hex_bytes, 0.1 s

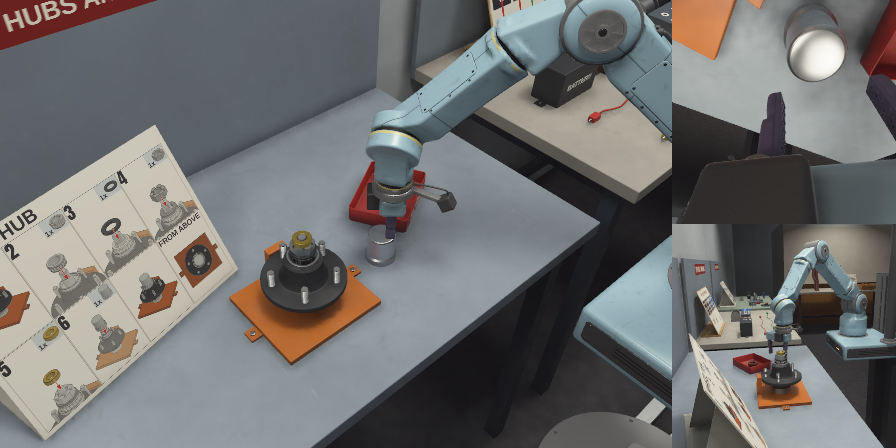R 96 796 821, 1 100 -1, 4 1 100, 65. Base. Camera 1755, 0 69 72, 100 0 0

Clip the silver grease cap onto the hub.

7FD80980D800800800191800800800
